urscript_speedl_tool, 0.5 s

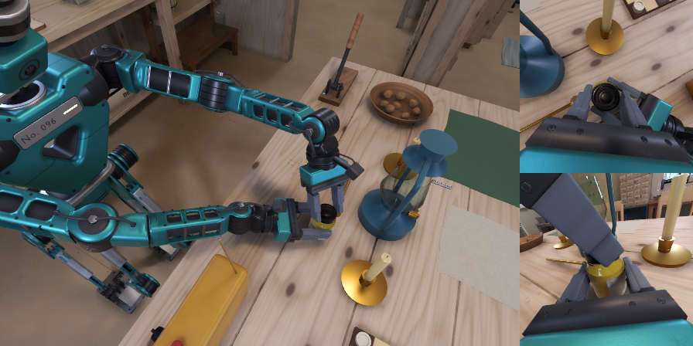R 174 641 357, 99 15 6, 6 0 -100, 59. L 175 590 358, 19 88 -43, -91 0 -40, 50. Camera 1445, 2 78 62, 100 -3 0

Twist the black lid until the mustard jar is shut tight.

speedl(in_tool([0.000, 0.000, 0.000, 0.00, 0.00, 0.00]), a=5) # right
rq_move(51) # right
speedl(in_tool([0.000, 0.001, 0.002, 0.00, 0.00, 0.00]), a=5) # left
rq_move(82) # left
